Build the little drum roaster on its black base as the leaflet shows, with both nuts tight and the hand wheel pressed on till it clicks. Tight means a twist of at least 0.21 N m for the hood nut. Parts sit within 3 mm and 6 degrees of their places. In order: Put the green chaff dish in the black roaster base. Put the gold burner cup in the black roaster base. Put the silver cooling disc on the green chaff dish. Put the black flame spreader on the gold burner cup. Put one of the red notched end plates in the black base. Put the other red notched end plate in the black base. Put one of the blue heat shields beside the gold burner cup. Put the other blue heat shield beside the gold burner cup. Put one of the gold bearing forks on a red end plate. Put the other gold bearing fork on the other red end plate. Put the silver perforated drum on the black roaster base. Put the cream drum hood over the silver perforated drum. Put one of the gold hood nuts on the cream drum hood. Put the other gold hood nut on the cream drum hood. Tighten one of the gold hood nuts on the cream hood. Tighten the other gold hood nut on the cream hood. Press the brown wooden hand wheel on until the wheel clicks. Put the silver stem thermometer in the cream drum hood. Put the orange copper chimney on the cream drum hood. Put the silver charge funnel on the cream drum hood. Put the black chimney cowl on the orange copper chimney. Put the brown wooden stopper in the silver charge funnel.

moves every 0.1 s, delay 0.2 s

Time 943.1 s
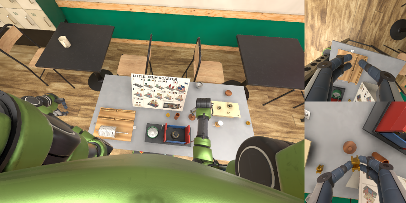C566 R579723324484599502411487457011t500487645i512515646m488515646e557656233 L369683311500600500489500599015t500517645i512484647m488484647e442656252

R481475441502524505500
R482475441502523505500
R482479442502523505500
R483485445502521504500
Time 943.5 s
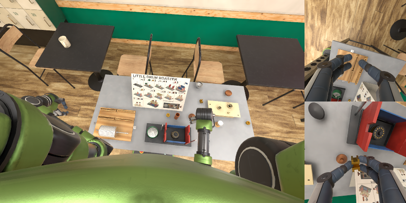C566 R573715305480597509403482482011t500487645i512515646m488515646e554652214 L369683312500600500489500599015t500517645i512484647m488484647e442656253

R487499459502516503500
R492510474501510502500
R497513488
hold
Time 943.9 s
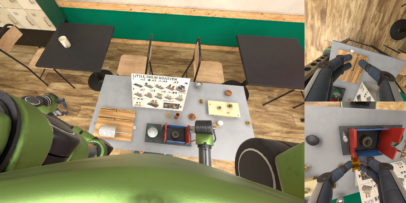C566 R568711289479596517403478503011t500487645i512515646m488515646e554645196 L370683312500600500489500599015t500517645i512484647m488484647e442656253

hold
Rt500513495m500487495
hold
hold
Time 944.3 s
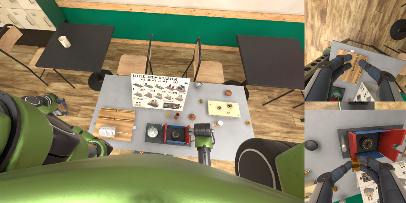C566 R568714287478596517403477506011t500487645i512515646m488515646e554644193 L369683312500600500489500599015t500517645i512484647m488484647e442656253

hold
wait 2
R500500500
R500500499500498502500
R500501499
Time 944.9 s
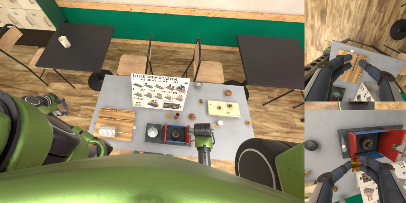C566 R568714287478596517403477505011t500486645i512515646m488515646e554644193 L369683312500600500489500599015t500517645i512484647m488484647e442656253

R500501499500498502500
R500501499
R500501499500499501500
R500501499
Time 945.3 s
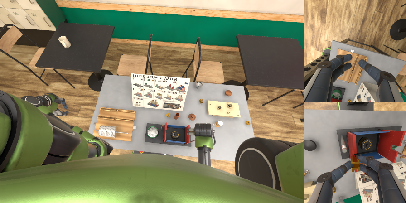C566 R567715287476596517403475504011t500486645i512515646m488515646e553644193 L370683312500600500489500599015t500517645i512484647m488484647e442656253

R499502498
R498504497
R497505497
R497505497
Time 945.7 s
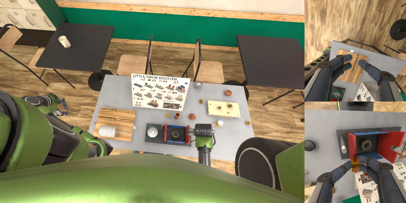C566 R567715286475596516403475503011t500486645i512515646m488515646e552644193 L370683312500600500489500599015t500517645i512484647m488484647e442656253

R497504497
R498504497499500499500
R498504498497500497500
R499505500493501493500
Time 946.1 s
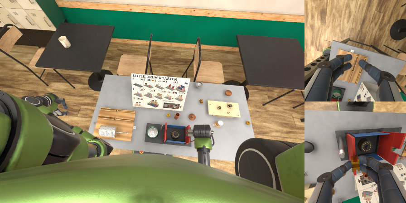C566 R566717285476596516403475503011t500486645i512515646m488515646e554643193 L370683312500600500489500599015t500517645i512484647m488484647e442656253

R499505502490501490500
R498505504489501489500
R498506504489500490500
R498506503491500492500
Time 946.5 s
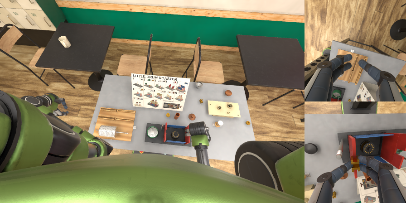C566 R566718286483598509402483505011t500486645i512515646m488514646e559645195 L370683312500600500489500599015t500517645i512484647m488484647e442656253

R499506502
R500507500
R500507499499500499500
R500507499
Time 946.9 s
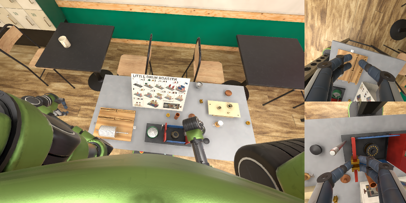C566 R565721286492600500401492507011t500486645i512515646m488514646e564648203 L369683312500600500489500599015t500517645i512484647m488484647e442656253

R500507499
R501506500
R501505500
R501504499
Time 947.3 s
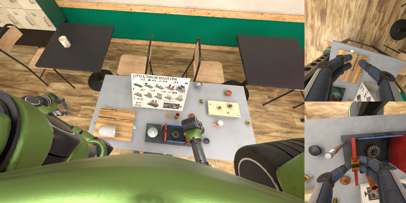C566 R565723286493600500400493507011t500486645i512515646m488514646e564649204 L369683312500600500489500599015t500517645i512484647m488484647e442656253

hold
hold
hold
Rt500509497i500491497m500491497
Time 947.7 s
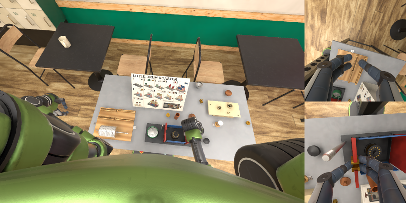C566 R565725286493600500400493507011t500486645i512515646m488514646e564649204 L370683312500600500489500599015t500517645i512484647m488484647e442656253

R500500500t500502499i500498499m500498499
Rt500499500i500501500m500501500
Rt500498500i500503500m500503500
Rt500497500i500503500m500503500
Rt500494500i500505500m500505500
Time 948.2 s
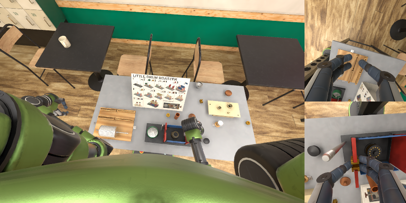C566 R565725286493600500400493507014t500485645i512516646m488515647e564649204 L370683312500600500489500599015t500517645i512484647m488484647e442656253

Rt500493500i500505500m500505500
hold
hold
Rm500501500
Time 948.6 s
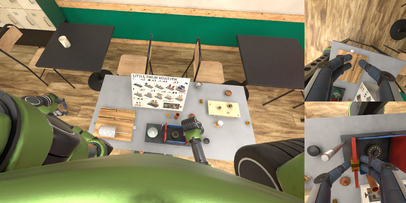C566 R565725286493600500400493507024t500479645i512521646m488520647e564649204 L369683312500600500489500599015t500517645i512484647m488484647e442656253

R501495499
R501482501
R502472508
R503474527500498500500
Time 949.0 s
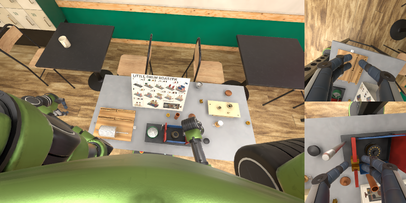C566 R565724286493600500400493507029t500477645i512523646m488522647e564649204 L369683312500600500489500599015t500517645i512484647m488484647e442656253

R506484546500497499500
R510496561500496499500
R516504566500496499500
R521508567500495499500
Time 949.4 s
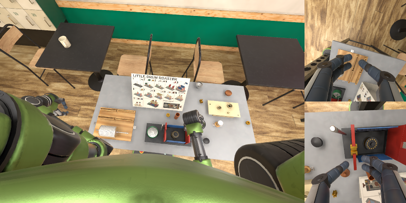C566 R566717296493600500400493504029t500477645i512523646m488522647e562651210 L369683312500600500489500599015t500517645i512484647m488484647e442656253

R526509565501495499500
R531509562501495499500
R536509559501496499500
R542509556501496499500
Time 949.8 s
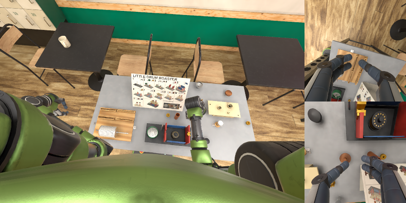C566 R573719318494600499400494499029t500477645i512523646m488522647e559656229 L370683311500600500489500599015t500517645i512484647m488484647e442656252

R546509552501496499500
R550509548501495498500
R549509542
R542507532501496499500
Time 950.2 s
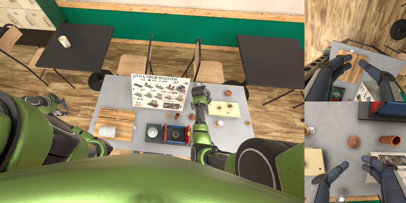C566 R586723337494600499400494494029t500476645i512523646m488522647e560656249 L370683311500600500489500599015t500517645i512484647m488484647e442656252

R532505522
R519502511
hold
R503499501501500499500
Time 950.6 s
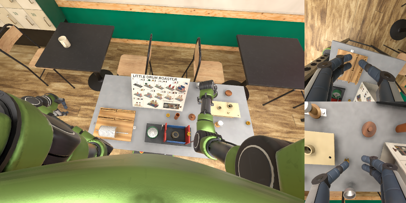C566 R598725348495600499401495490029t500476645i512523646m488522647e564653263 L369683311500600500489500599015t500517645i512484647m488484647e441656252

hold
R500500499
hold
R500503499e500503500 L501503499e499503501
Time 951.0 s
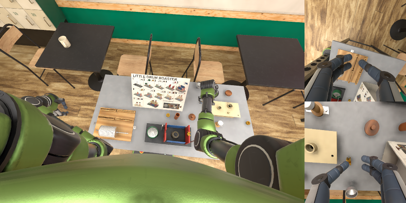C566 R600725349496600499401496490029t500476645i512523646m488522647e565652265 L369683311500600500489500599015t500517645i512484647m488484647e442656252

R500510499e500510500 L501510499e499510500
R500519499e500519500 L500519499e500519500
R500526499e500525501 L500526499e500525500
R500529499e500527501 L500529499e500528500
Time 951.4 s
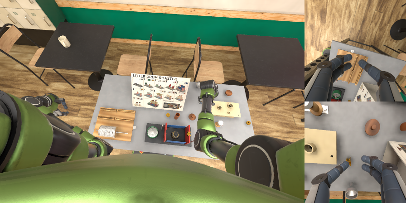C566 R600725349496600500401496490029t500476645i512523646m488522647e565652264 L369683311500600500489500599015t500517645i512484647m488484647e442655252

R500526499e500528500 L500526499e499528501
R500519499e500522500 L500518499e499522501
hold
hold
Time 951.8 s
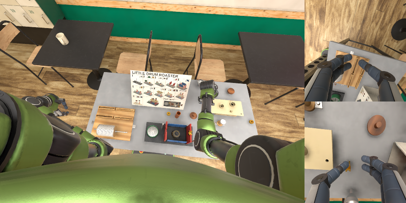C566 R600726349496600500401496490029t500476645i512523646m488522647e565651264 L369684311500600500489500599015t500517645i512484647m488484647e442655252

L501501498
hold
hold
hold
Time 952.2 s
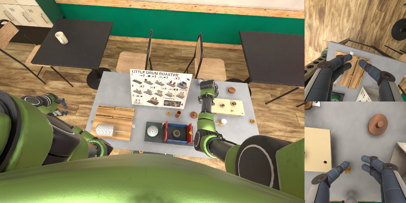C566 R600725349496600500401496490029t500476645i512523646m488522647e565653264 L369683311500600500489500599015t500517645i512484647m488484647e441656252

R505496508
R511492517
R516493526 L500499499
R519499530
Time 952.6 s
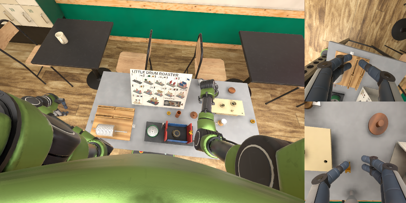C566 R600725350496600500401496490029t500476645i512523646m488522647e565652265 L370683311500600500489500599015t500517645i512484647m488484647e442656252

R515506523
R509511514
R504510504
hold
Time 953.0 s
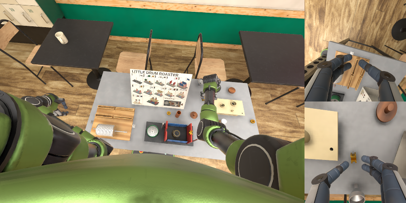C566 R605725359496600499401495490029t500476645i512523646m488522647e568648275 L369683311500600500489500599015t500517645i512484647m488484647e442656252

R500501499
hold
hold
hold
